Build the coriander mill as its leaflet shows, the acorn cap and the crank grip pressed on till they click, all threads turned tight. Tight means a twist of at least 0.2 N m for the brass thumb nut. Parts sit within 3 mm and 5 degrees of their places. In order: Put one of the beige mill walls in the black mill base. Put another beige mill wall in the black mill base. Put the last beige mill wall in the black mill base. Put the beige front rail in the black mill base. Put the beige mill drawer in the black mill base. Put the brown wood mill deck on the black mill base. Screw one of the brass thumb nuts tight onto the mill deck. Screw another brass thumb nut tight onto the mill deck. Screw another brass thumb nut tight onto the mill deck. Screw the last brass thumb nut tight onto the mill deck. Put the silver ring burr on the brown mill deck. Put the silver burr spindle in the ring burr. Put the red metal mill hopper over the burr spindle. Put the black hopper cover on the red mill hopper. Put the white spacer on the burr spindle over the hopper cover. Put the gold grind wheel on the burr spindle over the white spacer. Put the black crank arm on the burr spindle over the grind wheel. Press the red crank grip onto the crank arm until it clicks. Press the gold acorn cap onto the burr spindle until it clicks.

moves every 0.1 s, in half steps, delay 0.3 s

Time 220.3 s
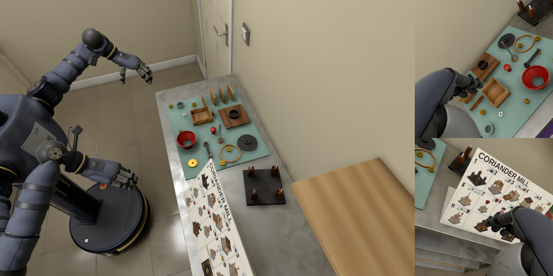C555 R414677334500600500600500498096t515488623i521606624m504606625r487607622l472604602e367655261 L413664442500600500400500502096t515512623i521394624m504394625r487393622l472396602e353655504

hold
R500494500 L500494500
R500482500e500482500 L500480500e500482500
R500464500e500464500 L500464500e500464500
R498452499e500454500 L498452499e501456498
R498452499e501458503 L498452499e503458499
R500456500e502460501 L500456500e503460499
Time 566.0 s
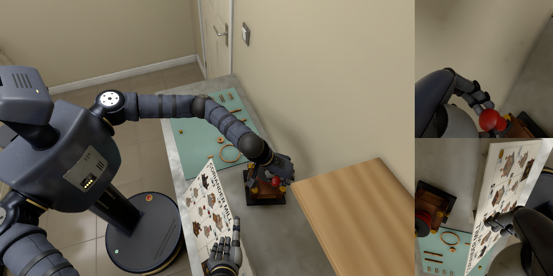C555 R510662287516524596491597477096t515488623i521606624m504606625r487607622l472604602e427650242 L550689335503600509403500523024t515476625i524437626m506437625r490457556l478458551e486665403

L499510502
L499508502
hold
L500502500
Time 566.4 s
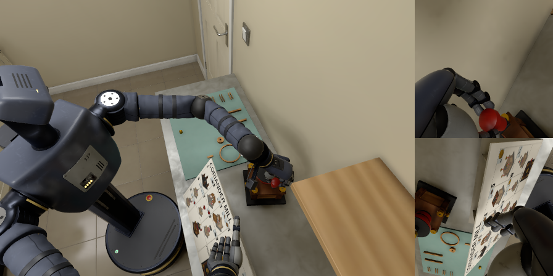C555 R510662287516524596491597477096t515488623i521606624m504606625r487607622l472604602e427650242 L550692336503600509403500523024t515476625i524437626m506437625r490457556l478458551e486667404

hold
hold
L500500500t502481495i498512496m500506497
L501502498t502478494i498513496m500507497
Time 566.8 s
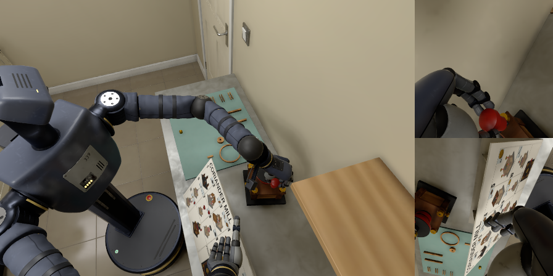C555 R510662287516524596491597477096t515488623i521606624m504606625r487607622l472604602e427650242 L550693336503600509403501523024t515476625i524437626m506437625r490457556l478458551e485667404

L501508498m500508497
L500514500
L502518501t503477493i497514495
L500522503502500501500t503474492i497515495m500510496
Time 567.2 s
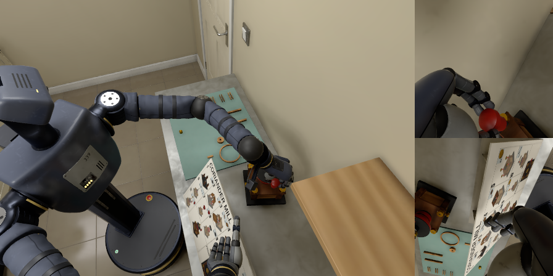C555 R510662287516524596491597477096t515488623i521606624m504606625r487607622l472604602e427650242 L550693335503600509403501523023t514475625i524437626m506437625r490457556l478458551e485667404

L502524504t504471490i497517493m499511495
L504524505t504470490i497518493m499512495
L502526507
hold
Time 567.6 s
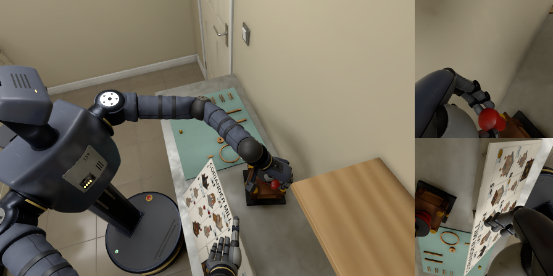C555 R509662286516524596491597477096t515488623i521606624m504606625r487607622l472604602e427650242 L550694335503600509403501523023t514475624i524437626m507437625r490457556l478458551e485668404

L504514511500500503500
L503504512
L503494512498498503500
L501490511496498502500
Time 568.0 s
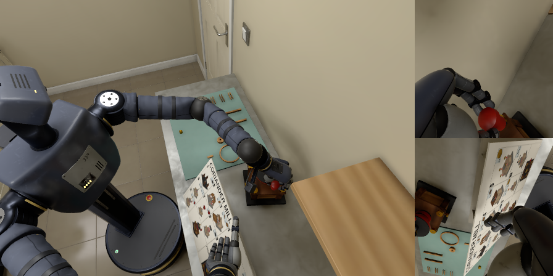C555 R509662286516524596491597477096t515488623i521606624m504606625r487607622l472604602e427650242 L550695334503600509403501524022t515474624i525437626m506437625r490457556l478458551e485669403

L501490508
hold
hold
hold
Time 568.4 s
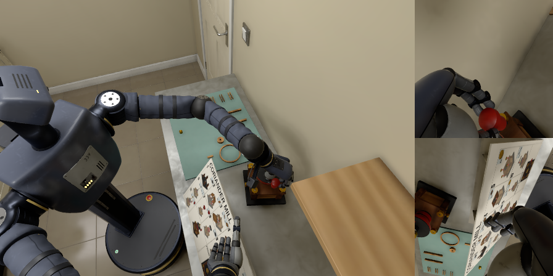C555 R510662287516524596491597477096t515488623i521606624m504606625r487607622l472604602e427650242 L550693336501600507403500523022t515474624i525437626m506437625r490457556l478458551e485668405

Lt503478493i497514495m500509496
Lt501492499i499505499m500503499
Lt500501500i500499500m500499500
Lt500502500i500498500m500498500
Lt500503500i500497500m500497500
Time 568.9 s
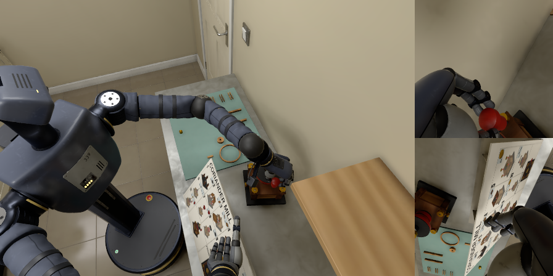C555 R510662287516524596491597477096t515488623i521606624m504606625r487607622l472604602e428650242 L550693336502600507403500523023t515475624i525437626m506437625r490457556l478458551e485668405

Lt500504500i500496500m500496500
Lt500509499i499487499m500488500r500502504l500502504
Lt500506499i499489499l500501503
Lt500503500i499493499r500502507l501502506
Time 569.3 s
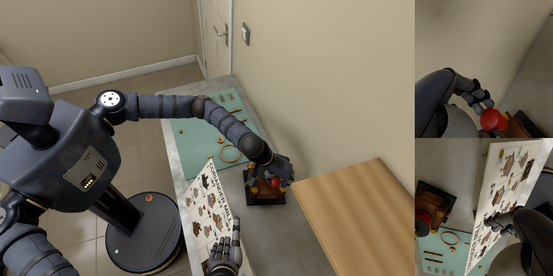C555 R510662287516524596491597477096t515488623i521606624m504606625r487607622l472604602e427650242 L550692336502600507403500523029t515478625i525434626m506435625r490457556l478458551e485668405

Lr500500504l501501503
Lr500500503
Lm501500500r500500502l500500502
L500496500r500500502
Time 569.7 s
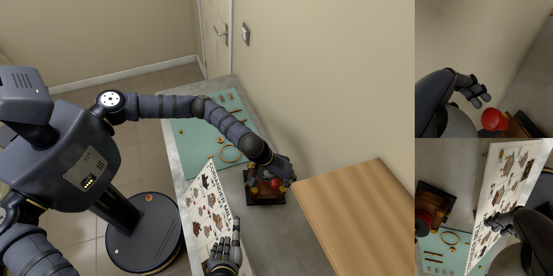C555 R510662287516524596491597477096t515488623i521606624m504606625r487607622l472604602e427650242 L550692336502600507403500523046t514484624i524423625m506423625r490459561l478460555e485668405

L500476500r500500502
L500456507r500500502l500500502
L492454537499500502500
L482468569497500500500r500501501
L465500592497500500500l501501501e473506598
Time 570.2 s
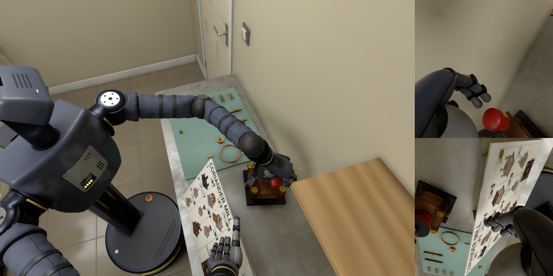C555 R510662287516524596491597477096t515488623i521606624m504606625r487607622l472604602e427650242 L550690337502600507403500523045t514484625i524423625m507423625r490459564l478460558e485667405

L446532600
L433548597499500502500
L426550589496500502500
L420550585
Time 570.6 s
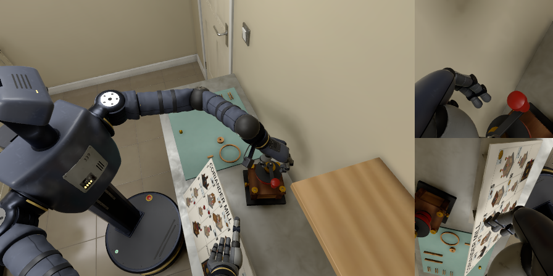C555 R510662286516524596491597477096t515488623i521606624m504606625r487607622l472604602e427650242 L546684349502600505403501523045t514484625i524423625m507423625r490460566l478461560e483665417

L418550583
L418550583499500502500
L416548582
L413548580
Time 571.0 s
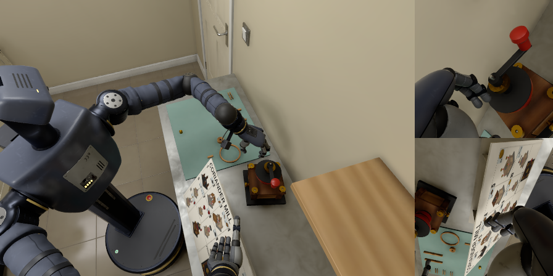C555 R510662287516524596491597477096t515488623i521606624m504606625r487607622l472604602e428650242 L531695370502600503403501523045t514484625i524423625m507423625r490460566l479461560e469668442

L413546577499500502500
L411546576
L410546574e410398529
L410546574499498502500e415410515
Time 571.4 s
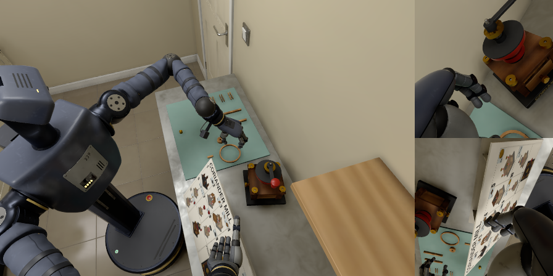C555 R510662287516524596491597477096t515488623i521606624m504606625r487607622l472604602e428650242 L512706388502600503403501523045t514484625i524423625m507423625r490460566l479461560e448656463

L410544574e417422506
L408546573498500503500e422438500
L408544573e416458501
L408544573e409478503
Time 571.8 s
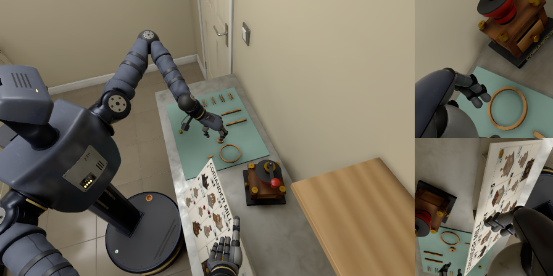C555 R510662287516524596491597477096t515488623i521606624m504606625r487607622l472604602e427649242 L493716404502600502402501522045t514484625i524423625m507423625r490460566l479461560e428634470

L407546572e406494501
L405548571e400504499
L407548568499500502500e396514493
L420544555e409520490
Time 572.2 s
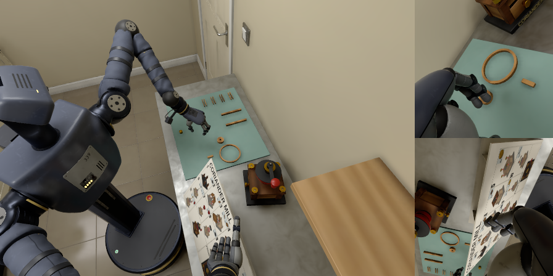C555 R510662287516524596491597477096t515488623i521606624m504606625r487607622l472604602e427650242 L473726420501600501402501522045t514484625i524423625m507423625r490460566l479461560e409624471

L437540542
L462534526
L483528512
L495516504
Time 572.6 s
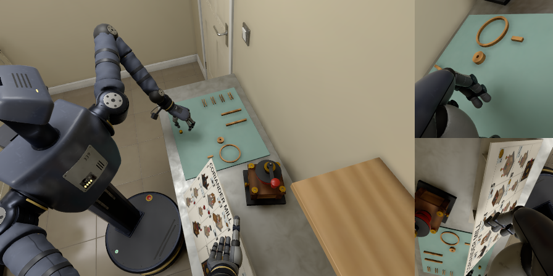C555 R510662287516524596491597477096t515488623i521606624m504606625r487607622l472604602e427650242 L453736434501600500402501522045t514484625i524423625m507423625r490460566l479461560e386627470

hold
hold
hold
L500510500t501495500i500504500m500504500
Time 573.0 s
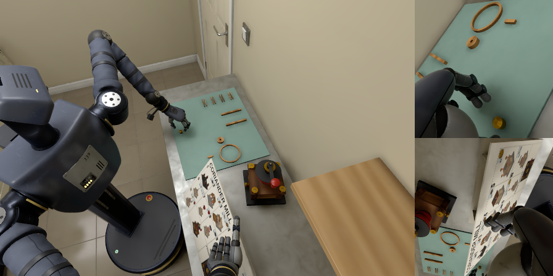C555 R510662287516524596491597477096t515488623i521606624m504606625r487607622l472604602e427650242 L448742438500600500402500522045t514484625i524423625m507423625r490460566l479461560e380632469

L500522500m500505500
L500528500t500494499i500504500
L500526500t500495499i500504500m500505500
L500520500t500496500i500504500m500505500
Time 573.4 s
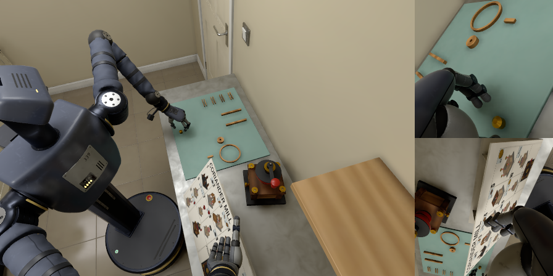C555 R510662287516524596491597477096t515488623i521606624m504606625r487607622l472604602e427650242 L448742438500600500402500522044t515483625i524424625m507424625r490460566l479461560e381633469

L500512500t500497500i500504500m500505500
L499506502t500497500i500504500m500505500
Lt500496500i500504500m500505500
L500500500i500504500m500505500
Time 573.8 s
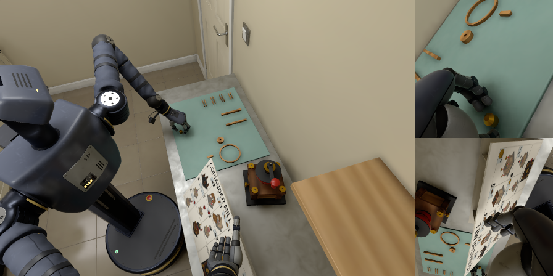C555 R510662287516524596491597477096t515488623i521606624m504606625r487607622l472604602e427650242 L448748438500600500403500522031t515476624i524429625m507430625r490460566l479461560e381639471

Lt500497500i500504500m500505500
Lt500496500i500504500m500505500
Lt500496500i500504500m500505500
Lt500496500i500504500m500505500
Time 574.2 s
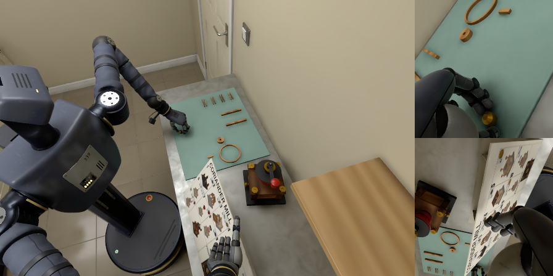C555 R510662287516524596491597477096t515488623i521606624m504606625r487607622l472604602e427650242 L448749438500600500402500522022t515472624i524434625m507437625r490460566l479461560e381639471

Lt500499500i500504500m500503500
Lt500501500i500504500m499500500
Li500504500
Li500505500m500499499
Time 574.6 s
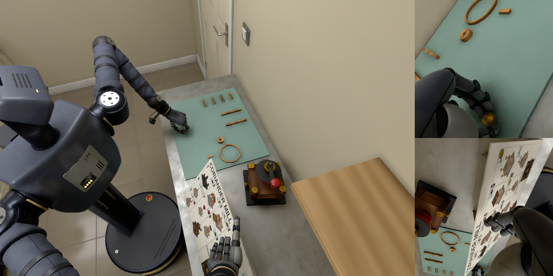C555 R510662287516524596491597477096t515488623i521606624m504606625r487607622l472604602e427650242 L448749438500600500402500522014t515469624i524439625m507441626r490460566l479461560e381639471

Lt500495499i499501500m500503499l500500499
Lt500492498i499501499m500504498r500499498l500499498
Lt500493499m500504499r500500497l501500497
Li499502499l501500497
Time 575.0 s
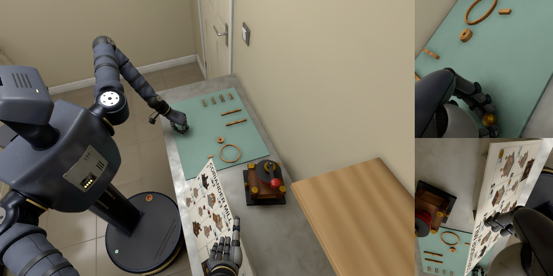C555 R510662287516524596491597477096t515488623i521606624m504606625r487607622l472604602e427650242 L448749438500600500402500522014t515471625i524443626m506442626r490460566l479461560e381639471

Lt500493499i499503499m500504499r500500497l501500497
Lt501492498i499504499r500500497
Ll500500498
Lr500500497l500500498
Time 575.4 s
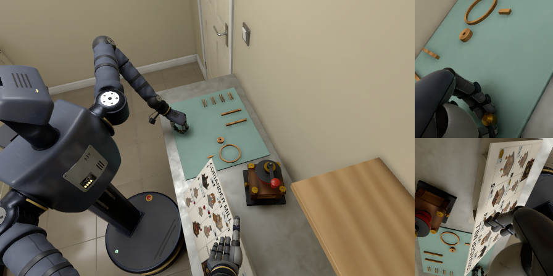C555 R510662287516524596491597477096t515488623i521606624m504606625r487607622l472604602e427650242 L448749438500600500402500522012t515469624i524442625m506443625r490460563l479461557e381639471

L500498500t500493498m500505498l500499498
L501482498
L505464494r500499498l500499499
L525450481
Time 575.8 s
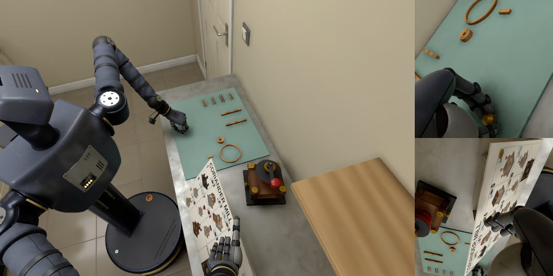C555 R510662287516524596491597477096t515488623i521606624m504606625r487607622l472604602e427650242 L448749438500600500402500522011t515468625i523442625m506443625r490460560l479461555e381639471

L549442462
L567438446t500492498i500503499r500499499l500499499
L579438437t500491498
L585442432r500499499
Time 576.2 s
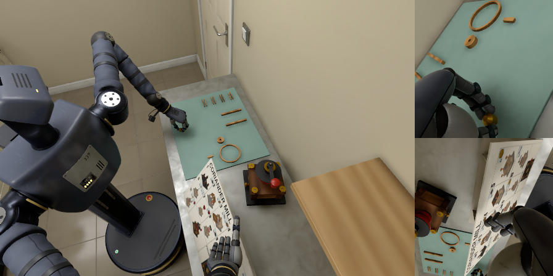C555 R510662287516524596491597477096t515488623i521606624m504606625r487607622l472604602e427650242 L450742436500600500402500522011t515469625i523443625m507443625r490459558l478460553e384633470

L587444430m499505498r500499499
L588444429
L588444429t500492498i499502499
L589446430
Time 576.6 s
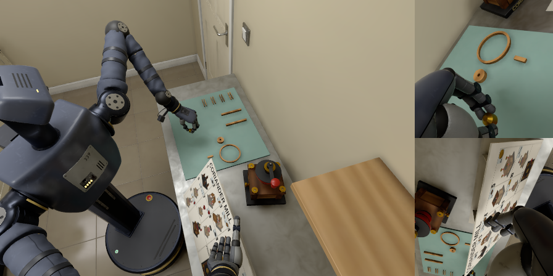C555 R510662287516524596491597477096t515488623i521606624m504606625r487607622l472604602e427650242 L467729423500600500402499522011t515469625i524443625m507443625r490458557l478459552e404624471

L589446430m500504498
L591448428
L591450428
L591450428
